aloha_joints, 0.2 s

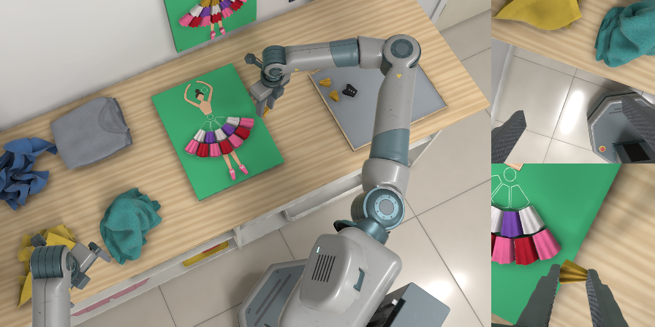R joints 102 70 -108 109 -83 77 49, 535 -411 886, 2 13 -99, -19 -97 -13, 36. L joints 122 52 -103 102 -68 98 -130, 561 323 1104, 0 0 -100, 0 -100 0, 128. Torso joints 642. Base. Camera 118 228 2479, 21 -27 -94, -81 -59 -1
[2.137, 0.904, -1.806, 1.786, -1.190, 1.708, -2.274, 1.00, 1.789, 1.213, -1.883, 1.908, -1.441, 1.345, 0.857, 0.28, 0.642, 0.000, 0.000, 0.000]

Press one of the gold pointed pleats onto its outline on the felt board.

[2.137, 0.905, -1.806, 1.787, -1.189, 1.708, -2.274, 1.00, 1.748, 1.013, -1.856, 1.762, -1.391, 1.332, 0.639, 0.23, 0.642, 0.000, 0.000, 0.000]
